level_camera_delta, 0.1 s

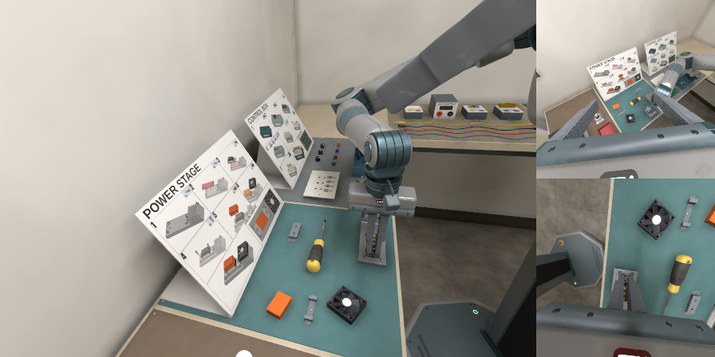R 204 503 478, 0 100 0, -95 0 32, 8. L 145 54 259, -44 67 60, 74 -11 66, 128. Camera 556, -5 51 86, 99 10 0

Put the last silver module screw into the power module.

R500506499500500500492 L500500500500500500500
